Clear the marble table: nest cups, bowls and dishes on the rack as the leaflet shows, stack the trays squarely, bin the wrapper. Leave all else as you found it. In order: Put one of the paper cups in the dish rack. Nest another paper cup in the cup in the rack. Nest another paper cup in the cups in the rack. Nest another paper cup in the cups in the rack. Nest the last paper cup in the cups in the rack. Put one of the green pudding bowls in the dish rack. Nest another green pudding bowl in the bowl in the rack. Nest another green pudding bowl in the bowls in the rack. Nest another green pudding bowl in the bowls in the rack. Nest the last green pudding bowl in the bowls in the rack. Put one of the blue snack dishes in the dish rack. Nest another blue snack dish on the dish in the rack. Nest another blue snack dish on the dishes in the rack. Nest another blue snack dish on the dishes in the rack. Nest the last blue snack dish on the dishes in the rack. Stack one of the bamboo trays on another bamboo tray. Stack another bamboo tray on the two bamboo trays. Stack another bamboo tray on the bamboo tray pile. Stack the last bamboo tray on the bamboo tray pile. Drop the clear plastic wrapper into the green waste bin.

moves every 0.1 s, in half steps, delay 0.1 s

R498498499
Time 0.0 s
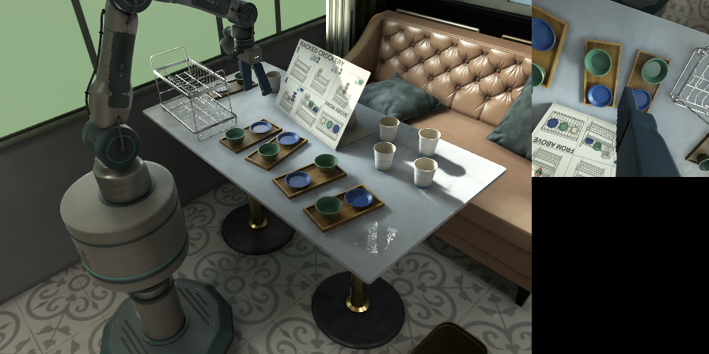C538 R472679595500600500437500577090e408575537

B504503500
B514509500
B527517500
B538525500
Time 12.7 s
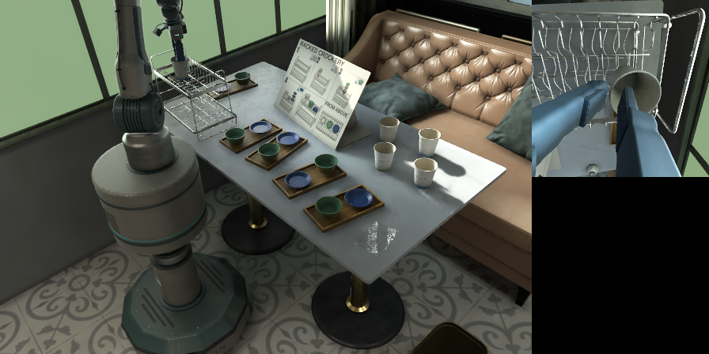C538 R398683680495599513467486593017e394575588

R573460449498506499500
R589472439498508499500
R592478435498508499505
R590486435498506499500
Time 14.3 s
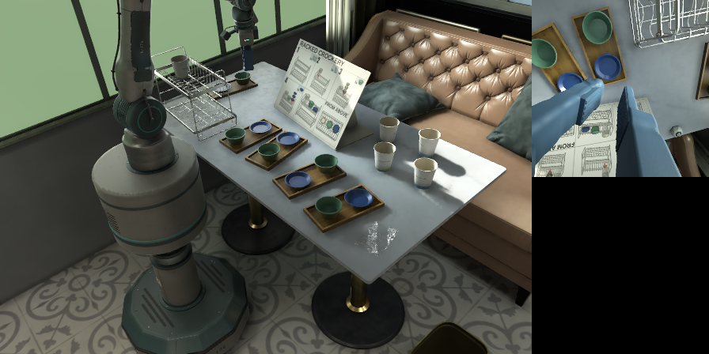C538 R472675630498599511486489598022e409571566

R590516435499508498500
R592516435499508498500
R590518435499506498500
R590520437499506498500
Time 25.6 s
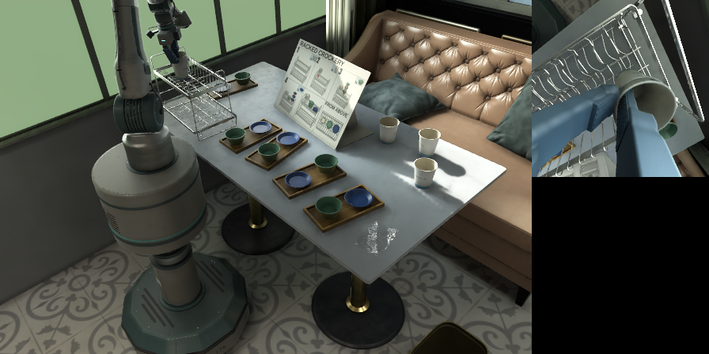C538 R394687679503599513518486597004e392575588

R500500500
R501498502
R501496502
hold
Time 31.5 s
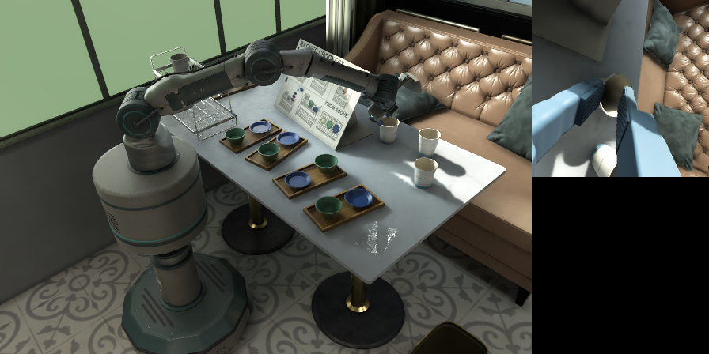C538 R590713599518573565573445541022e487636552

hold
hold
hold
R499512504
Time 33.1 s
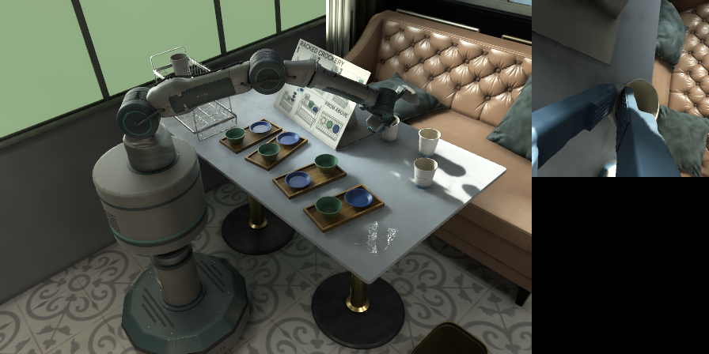C538 R590726603518574565573446541006e489644555

hold
hold
R496478499
R495454496
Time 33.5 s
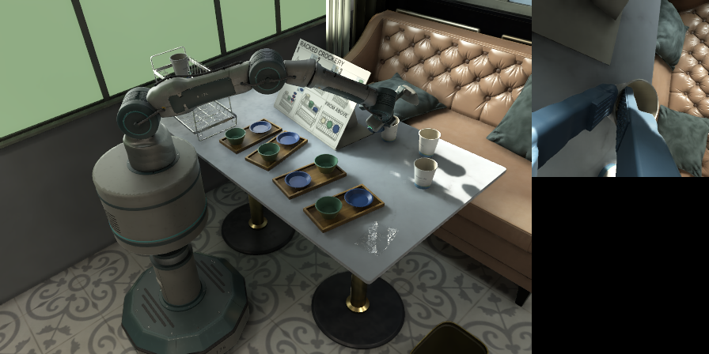C538 R590726603518574565573446541006e489644555

R489430486498498499500
R479418473498496501500
R466412461498494501500
R451412452495492503500
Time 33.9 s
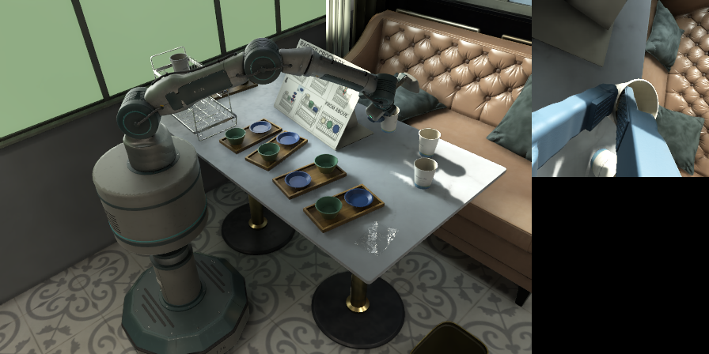C538 R587711600517574565573446543006e487635553

R439414453495492503500
R429416456497492503500
R421422464497490503500
R415426471497490503500
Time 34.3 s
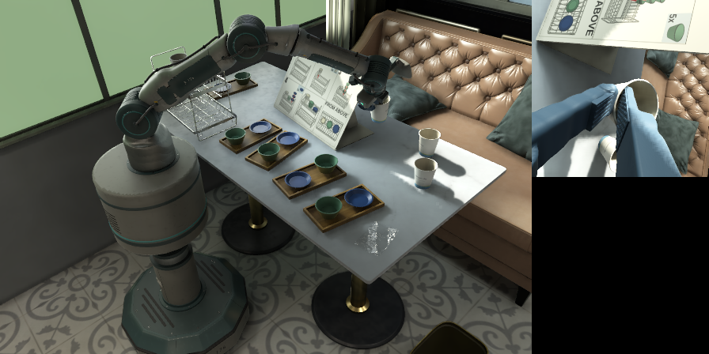C538 R575694590512576564571448548006e478617549

R409430484497490503500
R405432491497492503500
R400438500497490503500
R398442507497490503500
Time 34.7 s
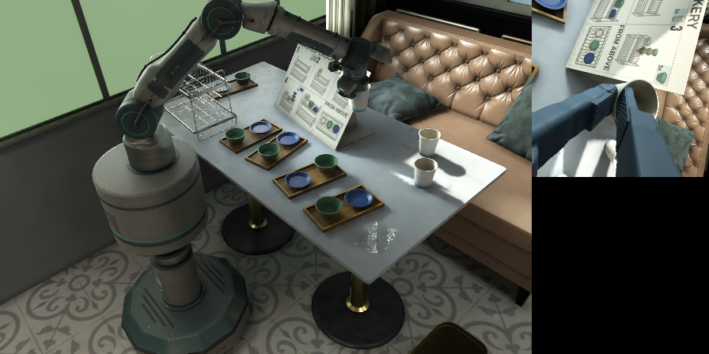C538 R558682586508577563569450553006e464598547

R397448518497490503500
R395450523497490503500
R395456530499490504500
R396458536499490504500
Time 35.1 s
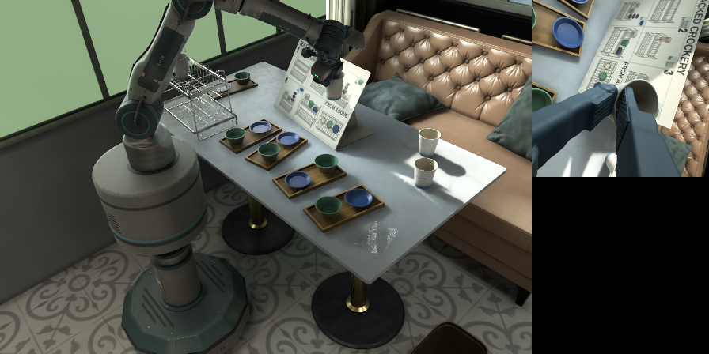C538 R534670590503579562566452558006e447584549

R394462540499490502500
R395466544499490502500
R397468547499490502500
R398472549499490502500
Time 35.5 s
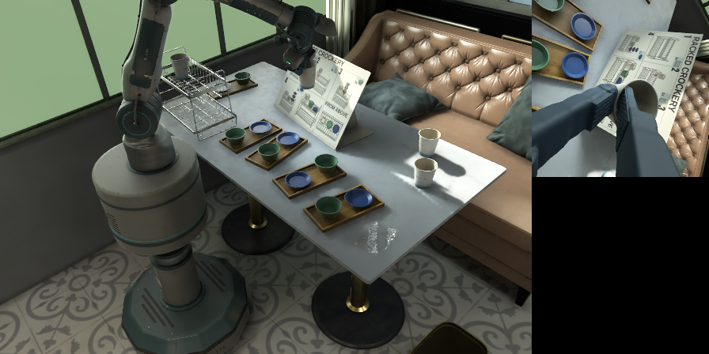C538 R513663598498579561562453562006e429575551

R399474554499490502500
R398476556499490502500
R400478558501490502500
R401480561501490502500
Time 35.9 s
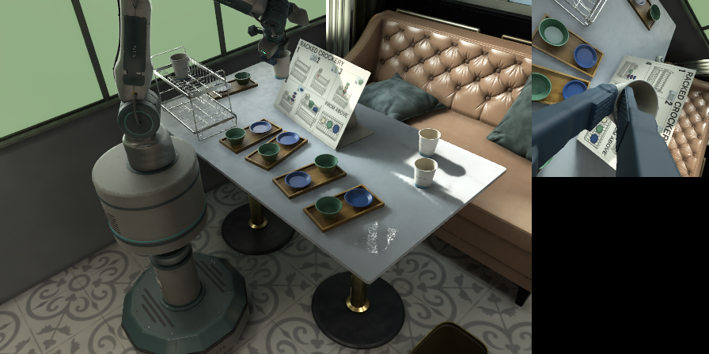C538 R492658608494579560558454567006e412570553

R403482561501488502500
R402484563501488502500
R402486563502490501500
R402486565502490501500
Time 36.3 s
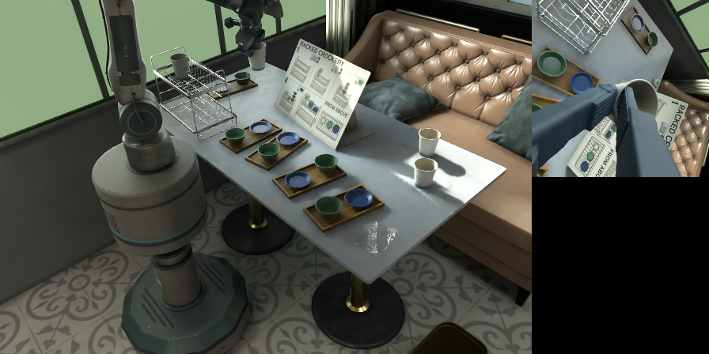C538 R472655621489579560554454571006e399568552

R404488565504490501500
R405490568504490501500
R407492569504490501500
R407494569504490501500
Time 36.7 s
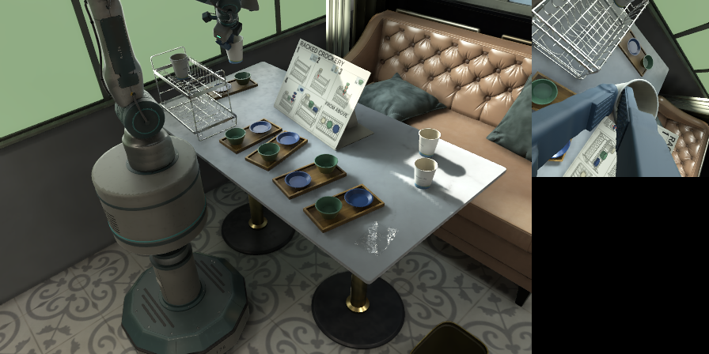C538 R452653635485578560549453574006e389568548

R406494570504490499500
R406496570504490499500
R406498570504490501500
R408500571504490501500
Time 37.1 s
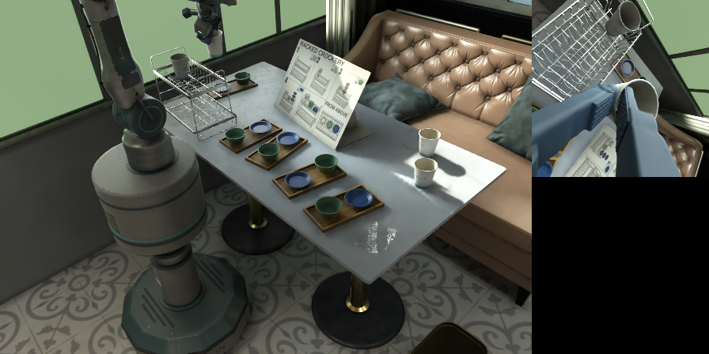C538 R434653647482578560544452576006e386568544

R410500573506490500500
R408502573506488500500
R408506571506488500500
R410508572506490500500
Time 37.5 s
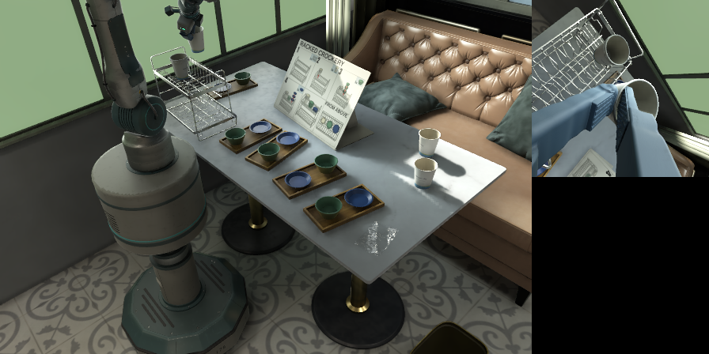C538 R413654664477576560537449578006e389568546

R412512572506490500500
R415516569506490500500
R432520555504492499500
R454520536504494501500
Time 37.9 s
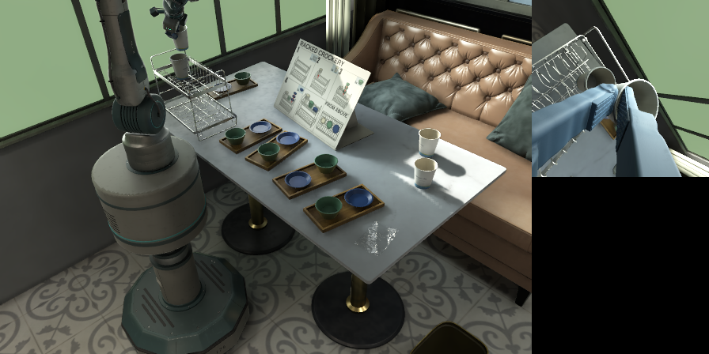C538 R396657678474575561531447579006e392568554

R476510518
hold
hold
R499498498
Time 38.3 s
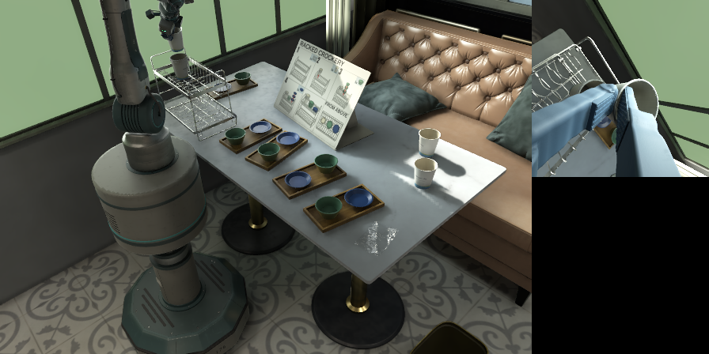C538 R391660682472574561530446579006e393568560

hold
hold
R501498496
hold
R501498496
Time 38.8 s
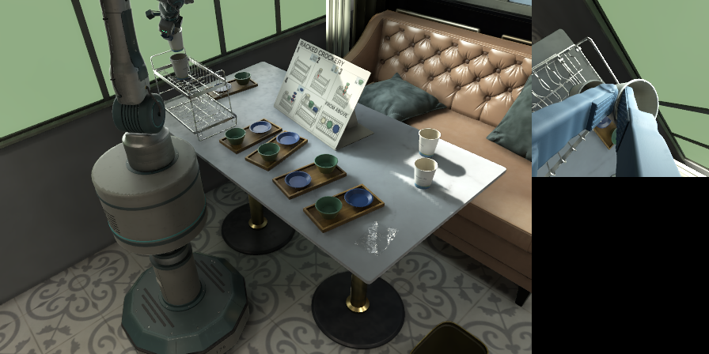C538 R391660682472574562530446579006e393568560

hold
hold
R499500496494500500500
R500506494485500500500
R500520492481500501500
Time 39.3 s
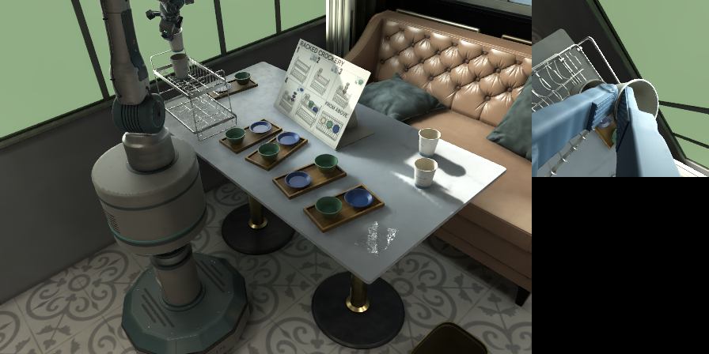C538 R391660681472574561530446579006e393568560

R500536492480500503500
R498558493487500502500
R499572496
R499568496
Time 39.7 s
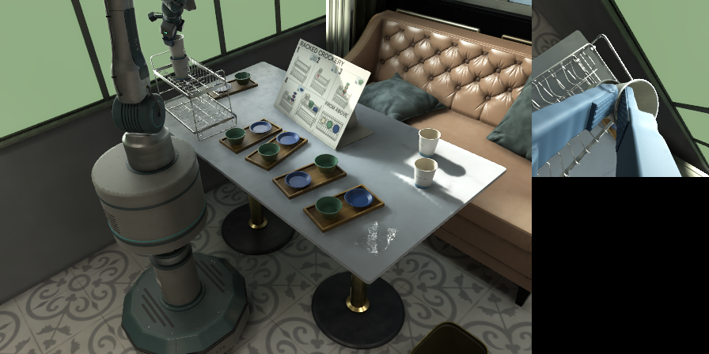C538 R391668681471581550530458585006e395569567

R501554496
R501538496
R501526496501500498511
R499514496
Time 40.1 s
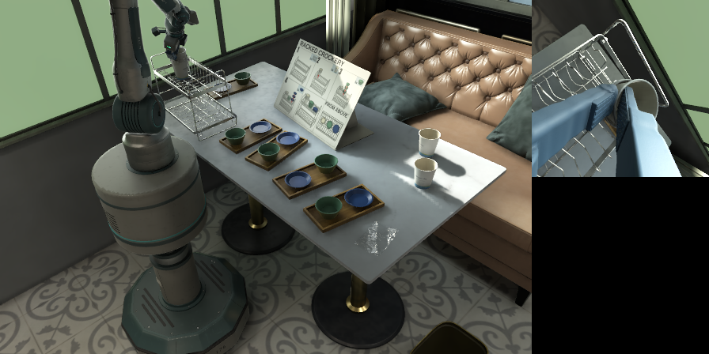C538 R392681681471581550530458586006e396571574

R499504498500500500500
R500500500
R501498502
hold
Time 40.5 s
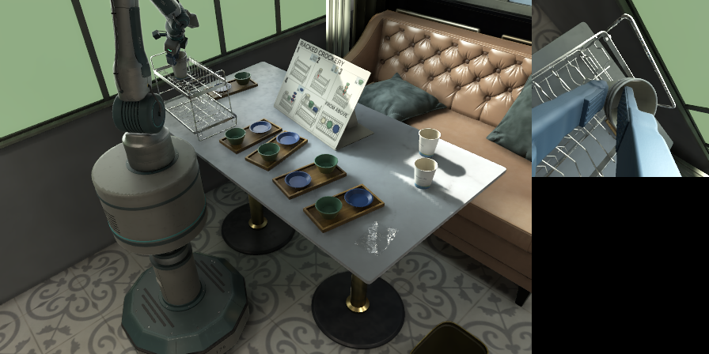C538 R391683681471582550530458586017e396571575

hold
R501496498
hold
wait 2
R502474494
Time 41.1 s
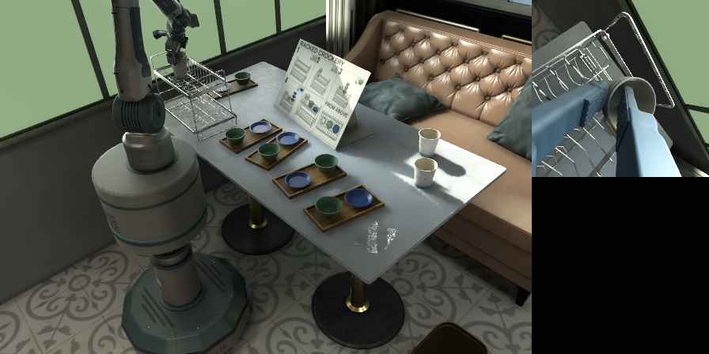C538 R392683681471582550530458586017e396571576

R507450492
R517436484
R532440476499502498500
R556456458495504494500
